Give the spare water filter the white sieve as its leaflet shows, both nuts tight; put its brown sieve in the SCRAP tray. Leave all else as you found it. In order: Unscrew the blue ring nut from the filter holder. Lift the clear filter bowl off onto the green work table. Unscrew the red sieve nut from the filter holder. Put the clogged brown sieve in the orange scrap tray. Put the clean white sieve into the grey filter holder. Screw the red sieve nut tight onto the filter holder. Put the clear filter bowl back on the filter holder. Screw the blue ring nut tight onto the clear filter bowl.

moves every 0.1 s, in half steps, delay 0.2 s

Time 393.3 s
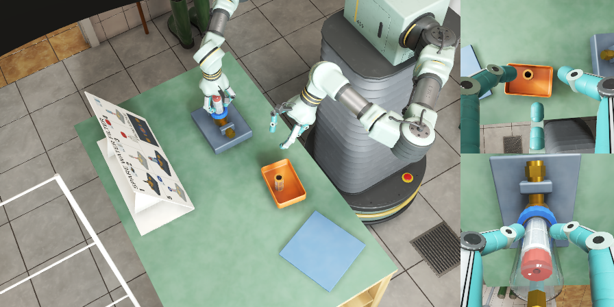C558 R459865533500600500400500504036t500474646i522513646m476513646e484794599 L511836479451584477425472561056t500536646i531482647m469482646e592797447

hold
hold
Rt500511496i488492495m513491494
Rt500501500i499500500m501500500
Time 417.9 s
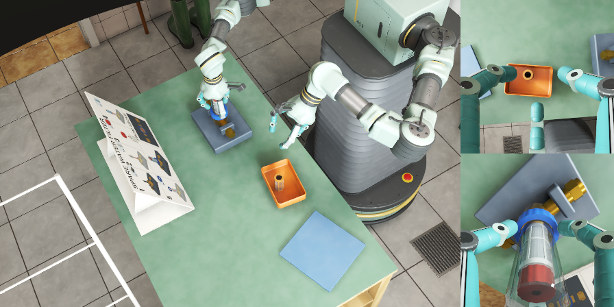C558 R459869533500600500459500409053t500465647i530518647m470517647e483810600 L511836479451584477425472561056t500536646i531482647m469482646e592797447

R500498503501352502500
R501498502501352502500
R504496502500352500500
R504498502500352500500
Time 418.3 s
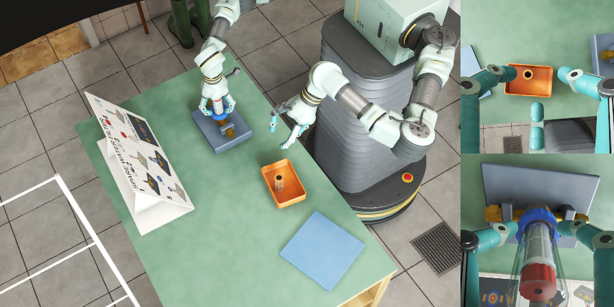C558 R458868533500600500531500405052t500466646i529517647m471517646e483806600 L511836479451584477425472561056t500536646i531482647m469482646e592797447

R501496502500352500500
R502498503501352502500
R501496502501352502500
R502496503500352500500
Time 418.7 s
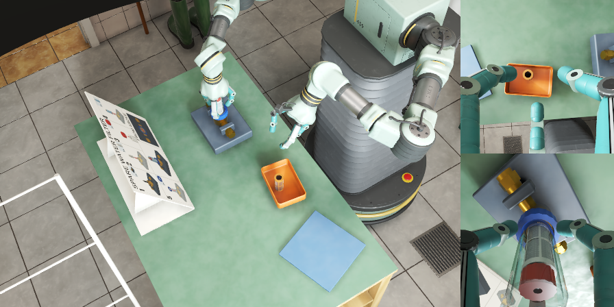C558 R458869533500600500592500461052t500466646i529517647m471517646e483803600 L511836479451584477425472561056t500536646i531482647m469482646e592797447

R502498503502352499500
R502498503500352500500
R501498502501352502500
R501496502500352500500
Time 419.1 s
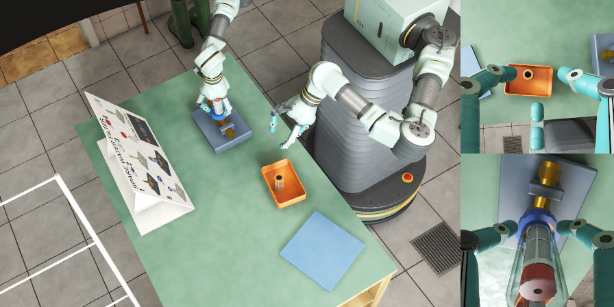C558 R459869533500600500590500543052t500466646i529517647m471517646e484800599 L511836479451584477425472561056t500536646i531482647m469482646e592797447

R502496503500352500500
R501496504500352500500
R502498503500352500500
R501498504500352500500
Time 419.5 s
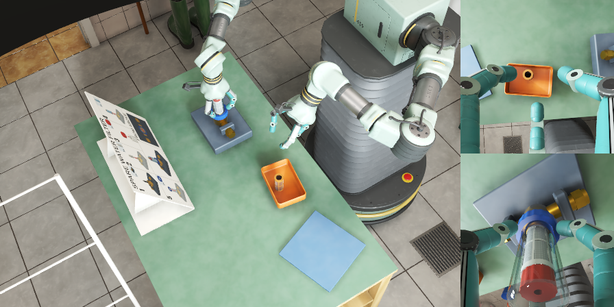C558 R459868533500600500527500596052t500466646i529517647m471517646e484798599 L511836479451584477425472561056t500536646i531482647m469482646e592797447

R502498503500352500500
R501496502500352500500
R501496502501352502500
R501496502501352502500
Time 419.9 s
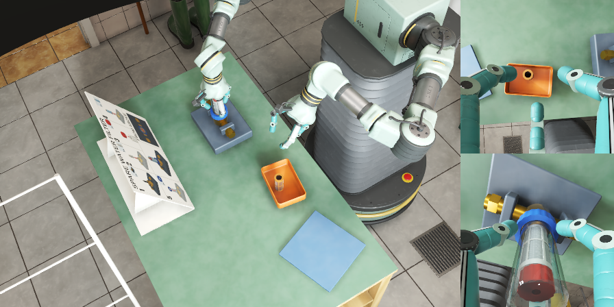C558 R458869534500600500445500583052t500466646i529517647m471517646e484796599 L511836479451584477425472561056t500536646i531482647m469482646e592797447

R502498503500352500500
R504498502500352500500
R502498503500352500500
R502498503500386500500
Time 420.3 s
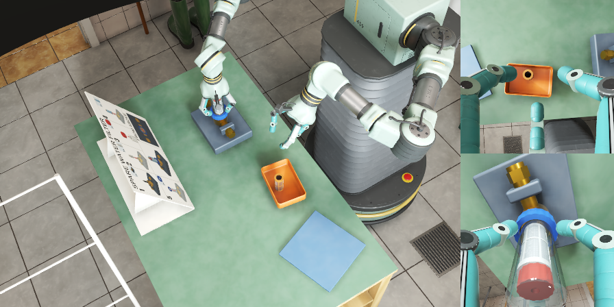C558 R458868533500600500401500513052t500466646i529517647m471517646e485794598 L511836479451584477425472561056t500536646i531482647m469482646e592797447

R501498502500432500500
hold
hold
hold
